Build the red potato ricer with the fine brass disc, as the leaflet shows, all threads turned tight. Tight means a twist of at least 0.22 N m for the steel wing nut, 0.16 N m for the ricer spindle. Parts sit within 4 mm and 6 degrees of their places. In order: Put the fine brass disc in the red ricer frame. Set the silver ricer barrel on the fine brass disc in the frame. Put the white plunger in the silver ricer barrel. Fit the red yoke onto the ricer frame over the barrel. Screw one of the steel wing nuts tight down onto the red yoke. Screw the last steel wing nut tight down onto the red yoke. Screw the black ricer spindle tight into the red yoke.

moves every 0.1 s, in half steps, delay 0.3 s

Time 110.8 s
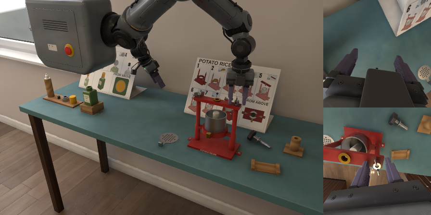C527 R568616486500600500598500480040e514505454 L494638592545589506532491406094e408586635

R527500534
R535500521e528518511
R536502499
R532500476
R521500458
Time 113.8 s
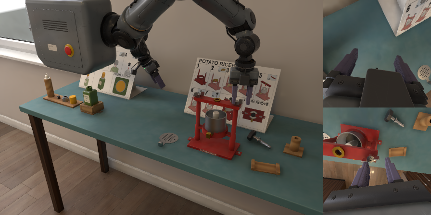C527 R570614483500600500598500480040e512505453 L494638591545589506532491406094e409586635

R538500499
R532500476501500498500
R521498458
R504500447
R486500450
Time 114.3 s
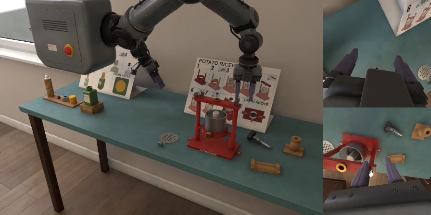C527 R577614491499600500598501480041e520508457 L494638592545589506532491406094e408586635

R471500458
R463500478
R461500503
R468502524
R477502541
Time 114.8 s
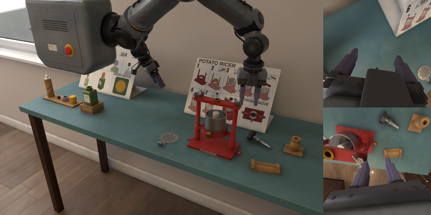C527 R576614480500600501598500480040e515506455 L494637592546589506532491406094e408586635

R495502551e518512503
R514502557
R528500544
R538500520
R537500497
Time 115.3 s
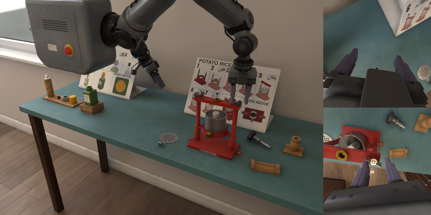C527 R570614486500600500598500480040e514505454 L494638591545589506532491406094e409586635

R532500476
R521500460
R504500447
R486500450
R471500458
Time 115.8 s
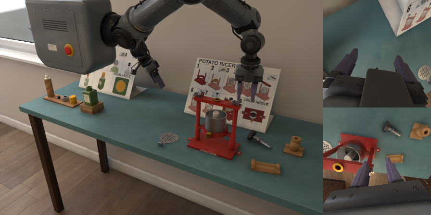C527 R578614490500600501598500480040e520508457 L494638592545589506532491406094e408586635

R462500480
R461500503
R468502524
R477502541
R496500553
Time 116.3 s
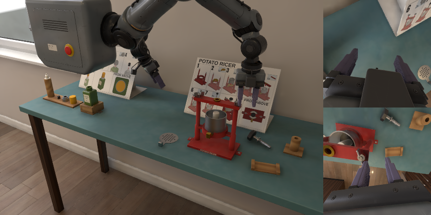C527 R574614479500600501598500480039e514505454 L494638592546589506532491406094e408586635

R514500557
R511500533
R486502490e488502490
R475506471
R486516483
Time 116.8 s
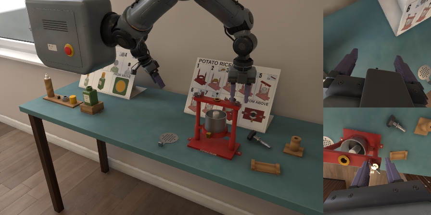C527 R571614489500600500598500481040e516506455 L494638592545589506532491406094e408586635

R499516497
hold
hold
hold
hold
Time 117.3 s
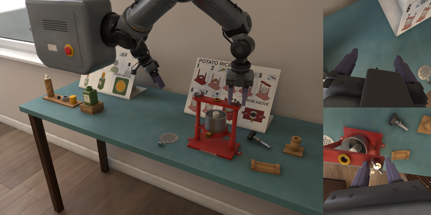C527 R568617487500600501598500481040e514506453 L494637592545589506532491406094e408586635

R500500500500500500460
hold
hold
hold
hold
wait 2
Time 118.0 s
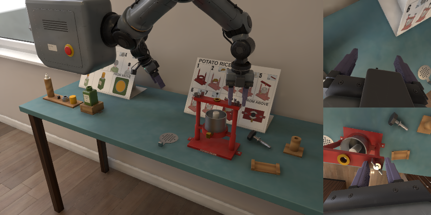C527 R568617486500600500598500480036e514506453 L494638592545589506532491406094e409586635

hold
R500500500500520500500
R500500500500554500500
R500500500500578500500
R500500500500584500500
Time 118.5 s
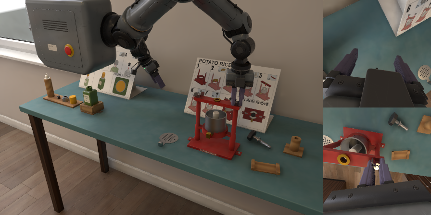C527 R568617486500600500598500478016e514506453 L494638592545589506532491406094e409586635

R500500500500584500500
R499500502500586500500
R499500502500566500500e500518487
R499500502500532500500
hold
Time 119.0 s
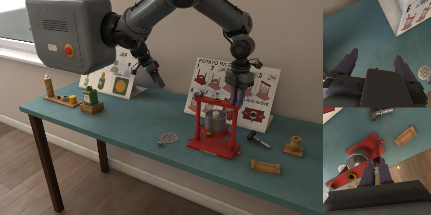C527 R568617486500600500558500418016e514510450 L494638592545589506532491406094e409586635

hold
R499500502502504501534
hold
hold
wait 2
R500500500
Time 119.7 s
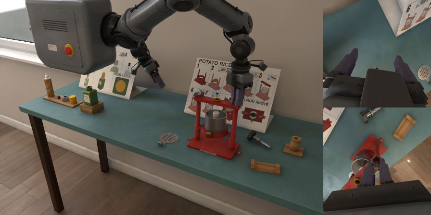C527 R568617486500600500539500408016e514512449 L494638592545589506532491406094e408586635

hold
hold
hold
hold
R500476500
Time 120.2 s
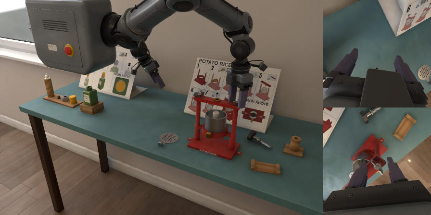C527 R568617487500600501538501408050e514512449 L494638592545589506532491406094e408586635

R500454500498500499525
R505448506498502499500
R512454514500506500500
R523468526496516499500
R535484536495526496500
R542498546494530494500
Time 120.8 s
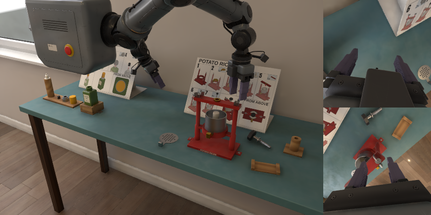C527 R569608487501600500537500407051e511509449 L494638592545589506532491406094e408586635

R547506552494532492500e553516537
R545526551495534490500e555516544
R541546544495534490500e557530540
R532552533495532490500
R521550521497532491500
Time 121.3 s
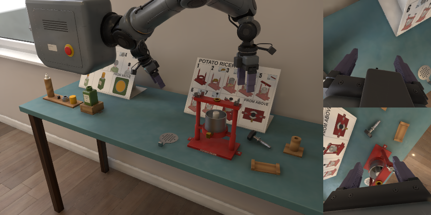C527 R580606499505600495511494401075e522511456 L494638592545589507532491406094e409586635

R514550515497532489500
R513550512497534489500
R512552510497534489500
R512554510498532487500
R510560507498532487500
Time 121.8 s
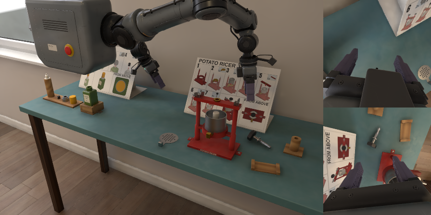C527 R587620506512599488478490403075e534521464 L494638592545589506532491406094e409586635

R508564507498532487500
R508568507498532487500
R508570507498532487500
R506566506500530487500
R506560506500526487500
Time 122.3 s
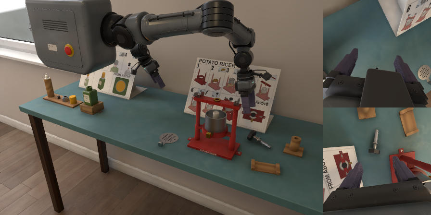C527 R590637509518596481448493415075e541535468 L494638592545589506532491406094e409586635

R505546504499520489500
R503532503500512494500
R502514501501506496500
R501504498
hold
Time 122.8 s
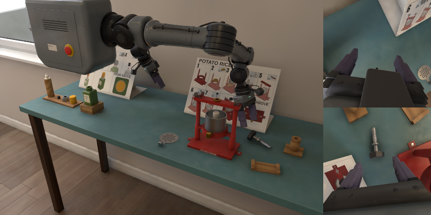C527 R591653510523594475428499431075e545552471 L494638592545589506532491406094e409586635

hold
R508520496
R514542490500502500500
R512550487
R512550487
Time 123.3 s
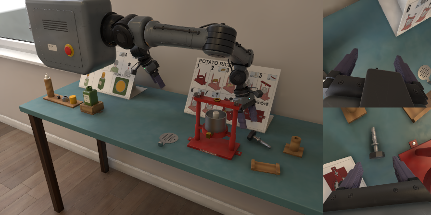C527 R592654510524594475427500432075e545553472 L494638592545589506532491406094e408586635

R510544486
R507536490
R506520495500500500500
hold
hold
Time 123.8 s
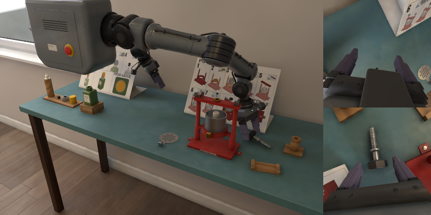C527 R595667506523594475426500433075e545561473 L494638592545589506532491406094e408586635

R500500500500500500464
hold
hold
hold
hold
hold
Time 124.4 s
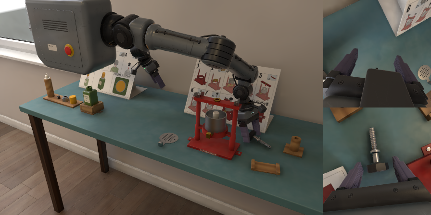C527 R596669506523594475426500433075e545563474 L494638592545589506532491406094e408586635

hold
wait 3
R498474499
R497444501502500501500
R496420501510500509500
R489410501519500520500
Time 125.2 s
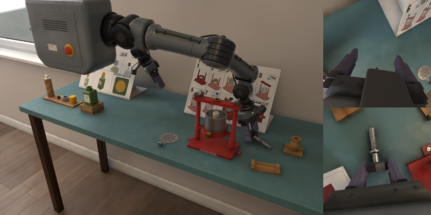C527 R596669506523594475426500433049e545563474 L494638592545589506532491406094e408586635

R485402502523498526500
R483400501527498527500
R482400503529500528500
R482400503527500527500
R480400502527498527500
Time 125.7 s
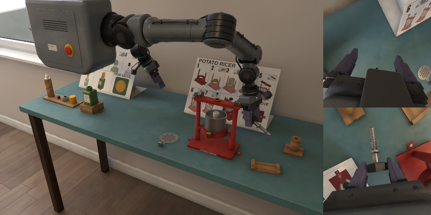C527 R593648506511598486427499432049e543541469 L494638592546589506532491406094e408586635

R479402502529498528500
R473410500529498528500e483476488
R467416498529498528500
R461424496529500528500
R458430493527500527500e483462501
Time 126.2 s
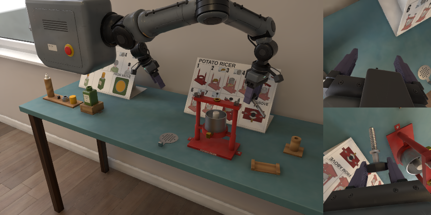C527 R587621507486598513428499431049e536524465 L494638592546589506532491406094e408586635

R449438490527498527500e479462500
R440444486529498528500
R432452483529500528500
R424460481529500528500
R420470480530498526500e467478479
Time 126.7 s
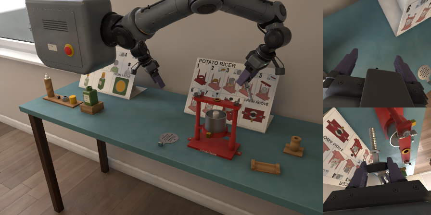C527 R576600506462585537429498430049e530516463 L494637592546589506532491406094e408586635

R420480480526498525500
R434488482519500519500
R456494486515500513500
R477498493
hold
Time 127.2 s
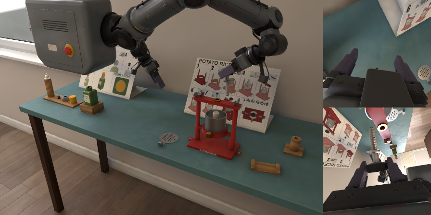C527 R555591500444561556429500429049e521511457 L494637592545589506532491406094e409586635

hold
hold
R501514498
R501526498501500503500
R501520498
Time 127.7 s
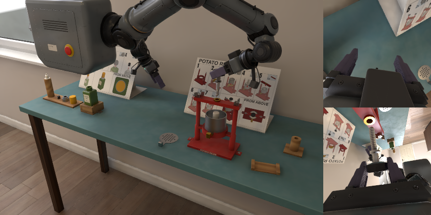C527 R549590499440554560429500429049e519511455 L494638592545589506532491406094e409586635

R500508500500500500500
R502504501
R500504500
R500506500
R500508500
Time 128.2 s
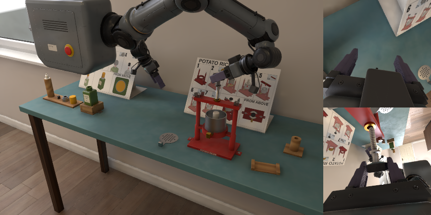C527 R549594499440553560429500429049e521513454 L494638592545589506532491406094e409586635

R501508498
R499508497
R498506499
R498506499500502500500
R501504498498514499500
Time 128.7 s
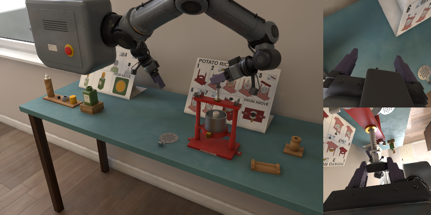C527 R549596499440553560429500429049e521515453 L494638592545589506532491406094e409586635

R503504499498526499500
R503504499498530499500
R503504499500530500500
R501504498500518500500
R501504498498506499500
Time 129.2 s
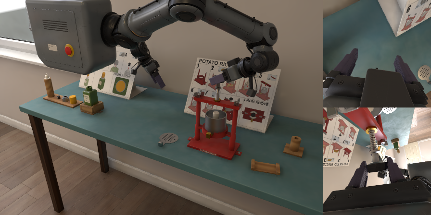C527 R550597499446553566423500437049e515521445 L494638592545589506532491406094e408586635

hold
hold
R501498498
R499492497
hold
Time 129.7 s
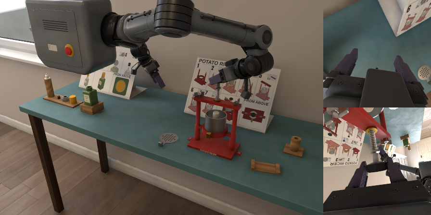C527 R550597499456553573415500448049e507528437 L494638592545589506532491406094e408586635

hold
R501490498501500503500
hold
hold
R499492497501500503515
hold
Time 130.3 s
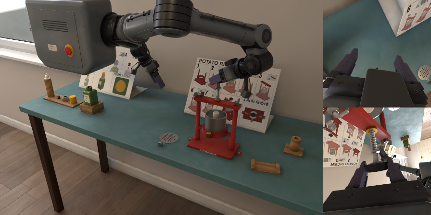C527 R550597499456554572415500448049e506528437 L494637592545589506532491406094e409586635

hold
hold
hold
hold
R500500500500500500500
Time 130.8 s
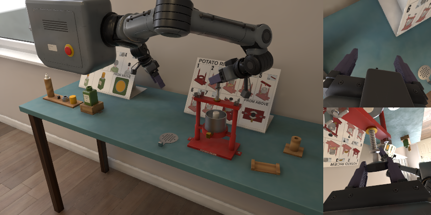C527 R550596499456553572415500448057e506528437 L494637592545589506532491406094e409586635

R500500500497498495500
R502500501494496492500
R500502500491496487500
R500504500488494479500
R501504498484490476500
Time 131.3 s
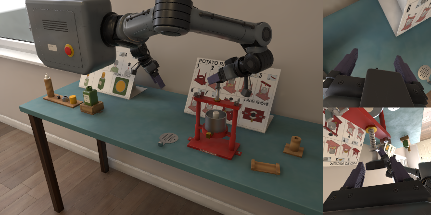C527 R550596499457555571415501447064e506527437 L494638592545589506532491406094e409586635

R503502499482488476500
R503502499481488473500
R501504496479486473500
R501502496480486475500
R501502498480486477500
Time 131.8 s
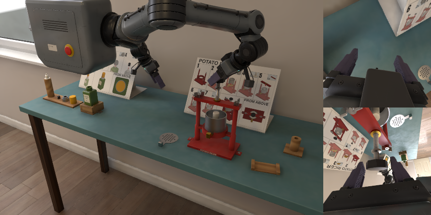C527 R550596499464573559421510439064e503523437 L494638592545589506532491406094e409586635

R501502498480484477500
R501502496479484479500
R503502497477484478500
R503500497477484478500
R501500496479484481500
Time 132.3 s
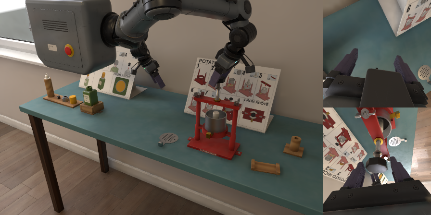C527 R550597498476589538434514426064e499516438 L494638592545589506532491406094e409586635

R501500496477482480500
R503498499476482482500
R503498499478484485500
R501500496483488488500
R501500498488492492500
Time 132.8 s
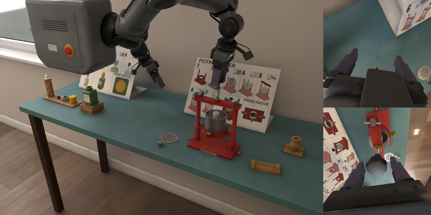C527 R551597497491598515450508414064e499510442 L494638592545589506532491406094e409586635

R501500498492494493500
R501500498495488496500
R500500500496456499500
R500500500498422499500
R500500500500408500500
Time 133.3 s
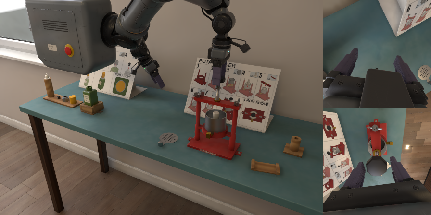C527 R552597496499600501459501409064e501506445 L494638592545589506532491406094e409586635

R500500500500404500500e502508494
R500500500500402500500
R500500500502404501500
R500500500500404500500
R500500500500410500500
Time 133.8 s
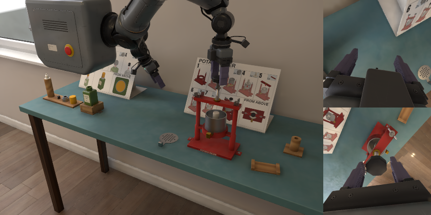C527 R552597496500600500535500406064e501504446 L494638592545589506532491406094e409586635

R500500500500446500500
R500500500500482500500
hold
hold
R500500500500502500475
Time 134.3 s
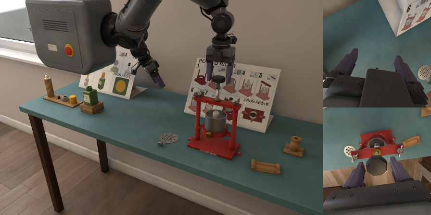C527 R552597496500600500588500452064e500502448 L494638592545589506532491406094e409586635

hold
hold
hold
hold
hold
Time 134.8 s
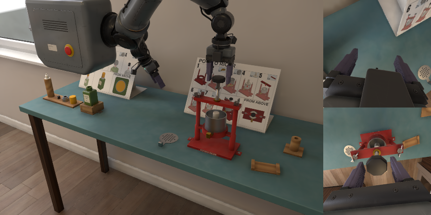C527 R551597496500600499587500452064e500502448 L494638592545589506532491406094e409586635

R501500498500506500500
R501500498500544500500e503512490
R501500498500584500500
R503500499500602500500
R503500499500604500500
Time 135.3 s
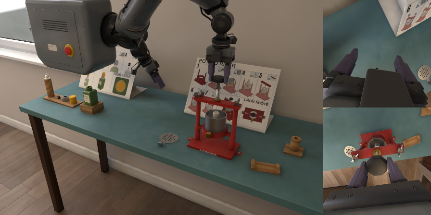C527 R551597496500600500584500446049e500502448 L494637592545589506532491406094e408586635

R503500499500606500500
R503500499501606498500
R503500497501604498500
R503500497500604500500
R503502497500606500500
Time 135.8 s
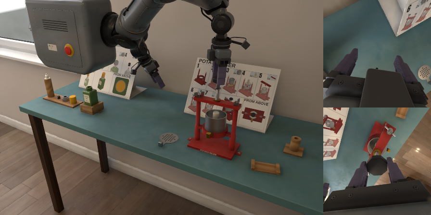C527 R551598497500600500502500400049e502506445 L494638592545589506532491406094e408586635

R501502496500604500500
R501502496498604499500e495490503
R501502496498604499500
R502502494498604499500
R502502494498604499500
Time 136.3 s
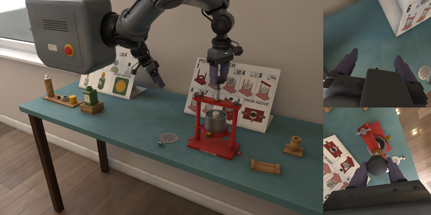C527 R551598497499600500417500444049e503510444 L494638592545589506532491406094e408586635

R500502494498606499500
R500502494498606499500e494486505
R499502496498604499500
R499502496498604499500
R499502496498604499500
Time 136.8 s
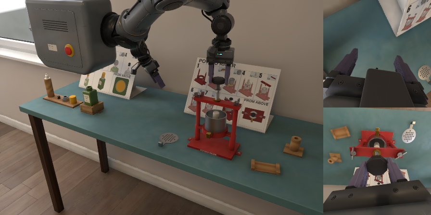C527 R552599497500600501409500540049e503511443 L494637592545589506532491406094e408586635

R497502495498606499511
R497502495500606500500
R497502497499596502500e499494504
R497500497497558501500
R497500497500520500500
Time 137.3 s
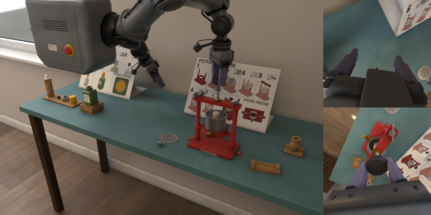C527 R552599497501600500485500599049e504511443 L494637592546589506532491406094e409586635

R500500500500504500500
hold
R500500500
hold
hold
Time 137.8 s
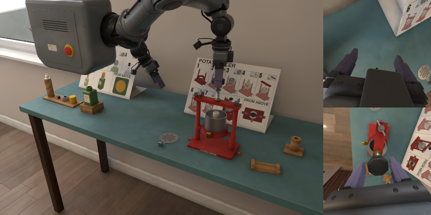C527 R552599496500600500522500597060e503511443 L494638592545589506532491406094e409586635

hold
R500500500500454500500
R500500500500406500500
R500500500500392500500
R500500500500394500500
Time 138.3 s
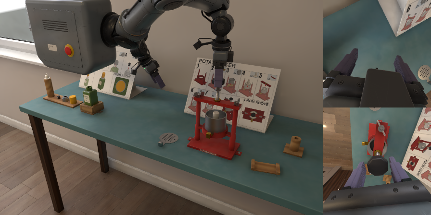C527 R552599496500600500517500599060e503511443 L494638592545589506532491406094e409586635

R500500500500392500500
R500500500500392500500
R500500500500392500500
R500500500500392500500
R500500500500392500500e501498503
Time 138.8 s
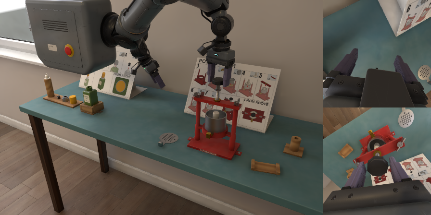C527 R551599496500600500424500565060e502507445 L494638592545589506532491406094e409586635

R500500500500392500500e505508497
R500500500500392500500
R500500500498392499500
R500500500498392499500e499496502
R500500500500392500500e503516490
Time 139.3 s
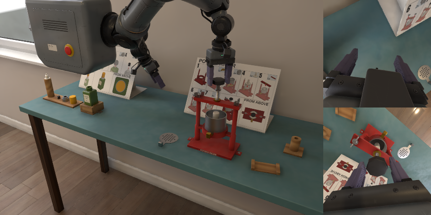C527 R551599496500600500405500468060e502506446 L494637592545589506532491406094e409586635

R500500500502392501500
R500500500500392500500
R500498500500392500500
R500500500500392500500e503506497
R501500498500394500500e507518492
